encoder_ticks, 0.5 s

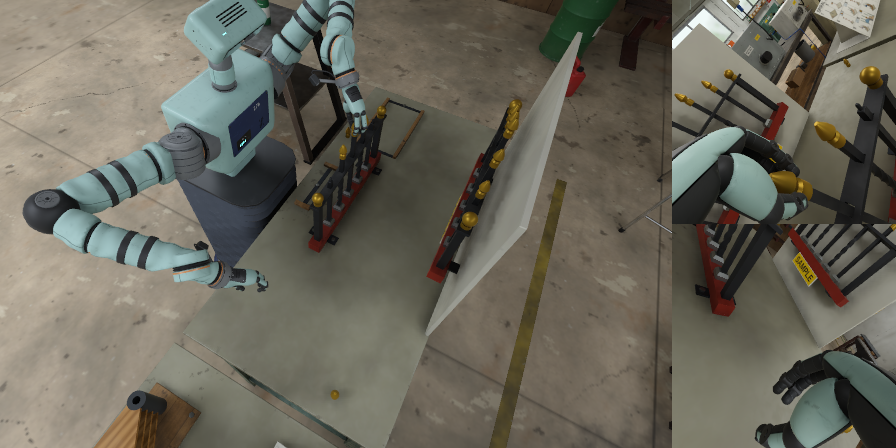R joints 100 123 -112 128 121 -40 -15, 351 -392 142, 0 1 -100, 82 57 1, 32, tips 13 17 104, 20 62 105, 5 61 105. L joints -29 145 67 122 117 -56 65, 398 90 333, 10 1 -100, -86 51 -8, 14, tips 13 -25 104, 21 -52 105, 4 -52 106. Torso joints 264. Base. Camera 694 -620 1015, -23 49 -84, 88 48 4
3181,3453,777,3499,3425,1589,1880,32,13,17,104,20,62,105,5,61,105,1715,3702,2816,3432,3380,1408,2790,14,13,-25,104,21,-52,105,4,-52,106,264,0,0,2048

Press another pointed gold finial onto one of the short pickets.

3181,3453,776,3499,3425,1589,1880,32,13,17,104,20,62,105,5,61,105,1715,3702,2816,3432,3380,1409,2790,32,13,-17,104,20,-62,105,5,-62,105,264,0,0,2048
